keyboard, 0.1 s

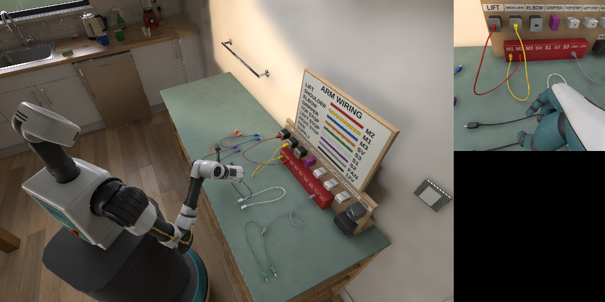R -21 930 745, -8 84 53, 99 10 -2, 15, tips 15 26 124, 15 68 126, 6 44 74, -10 40 66, -21 40 59. Base. Camera 1039, -5 72 69, 100 6 0

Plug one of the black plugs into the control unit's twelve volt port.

> a1 w1 x1 B 0 18 0.0
